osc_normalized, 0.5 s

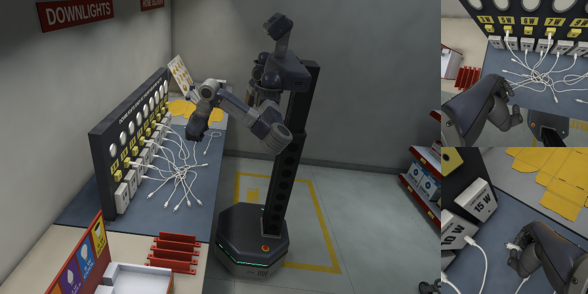R 505 -133 53, 34 50 -80, 23 -87 -44, 1, tips 18 35 106, 19 57 108, 6 45 62, -10 43 55, -22 42 50. L 356 384 299, -27 -51 -82, -70 -48 53, 11, tips 17 -29 106, 17 -66 108, 6 -43 74, -10 -40 66, -22 -39 60. Base. Camera 227 1400 850, 3 -86 -50, -99 -8 8

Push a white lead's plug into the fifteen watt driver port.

[0.349, -0.217, -0.058, 0.143, 0.026, -0.363, 1.00, 0.000, 0.000, 0.000, 0.000, 0.000, 0.000, 0.000, 0.000, 0.000, 0.000, 0.000, 0.000, 0.000, 0.000, 0.000, 0.000, 0.000, 0.000, 0.000, 0.000, 0.000, 0.77, 0.000, 0.000, 0.000, 0.000, 0.000, 0.000, 0.000, 0.000, 0.000, 0.000, 0.000, 0.000, 0.000, 0.000, 0.000, 0.000, 0.000, 0.000]
